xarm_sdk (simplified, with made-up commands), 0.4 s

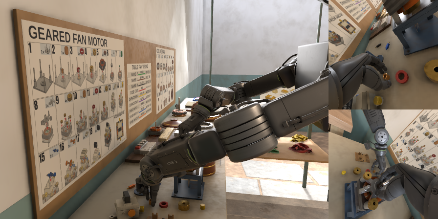R 476 -35 159, 5 5 -100, 71 70 7, 25, tips 13 21 104, 20 59 105, 5 59 105, -8 34 56, -18 33 50. L 584 84 15, 3 -5 -100, -49 87 -6, 26, tips 13 -20 104, 20 -59 105, 6 -58 105, -8 -34 56, -18 -33 50. Camera 385 840 453, 20 -96 -18, -98 -20 0
right.set_servo_cartesian([475.9, -34.8, 158.5, 176.2, 0.0, 134.3])
right.set_gripper_position(268)
right.move_thumb(12.7, 20.7, 104.0)
right.move_index(19.8, 58.6, 104.9)
right.move_middle(5.5, 58.7, 104.7)
right.move_ring(-8.2, 33.7, 55.6)
right.move_little(-18.0, 32.8, 50.3)
left.set_servo_cartesian([584.1, 83.7, 14.8, -176.5, -0.2, -150.6])
left.set_gripper_position(272)
left.move_thumb(12.7, -20.3, 104.4)
left.move_index(20.1, -59.1, 105.3)
left.move_middle(5.7, -58.2, 105.2)
left.move_ring(-8.2, -33.7, 55.9)
left.move_little(-18.0, -32.6, 50.0)

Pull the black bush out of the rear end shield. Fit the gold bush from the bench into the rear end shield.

right.set_servo_cartesian([475.8, -34.8, 158.8, 176.2, -0.1, 134.3])
right.set_gripper_position(165)
right.move_thumb(12.7, 27.3, 103.1)
right.move_index(19.9, 54.9, 105.0)
right.move_middle(5.5, 55.4, 104.8)
right.move_ring(-8.2, 33.7, 54.6)
right.move_little(-18.0, 32.8, 49.3)
left.set_servo_cartesian([584.4, 83.5, 14.9, -176.5, -0.2, -150.5])
left.set_gripper_position(149)
left.move_thumb(12.7, -29.0, 103.5)
left.move_index(19.2, -52.9, 104.5)
left.move_middle(4.7, -52.3, 104.3)
left.move_ring(-8.2, -33.7, 53.9)
left.move_little(-17.8, -32.6, 49.6)
